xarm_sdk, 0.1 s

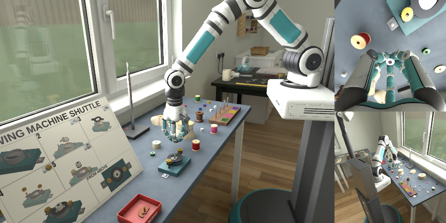R 563 207 53, 0 0 -100, 95 -33 0, 17, tips 0 -17 146, 15 -5 146, 9 13 146, -10 14 146, -16 -5 147. Base. Camera 403 1086 506, 20 -91 -35, -98 -20 -3
arm.set_servo_cartesian([562.7, 206.8, 53.2, -180.0, 0.2, 71.0])
arm.set_gripper_position(94)
arm.move_thumb(0.0, -16.8, 146.3)
arm.move_index(15.2, -5.2, 146.2)
arm.move_middle(9.3, 13.3, 146.4)
arm.move_ring(-10.1, 13.8, 146.4)
arm.move_little(-16.3, -5.4, 146.5)
base.move(0.0, 0.0, 0.0)

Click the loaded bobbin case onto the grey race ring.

arm.set_servo_cartesian([560.5, 219.9, 77.7, -179.9, 0.3, 71.0])
arm.set_gripper_position(14)
arm.move_thumb(0.0, -8.7, 142.4)
arm.move_index(3.6, -1.5, 139.6)
arm.move_middle(2.3, 4.3, 140.4)
arm.move_ring(-3.6, 3.3, 139.9)
arm.move_little(-4.3, -0.4, 139.5)
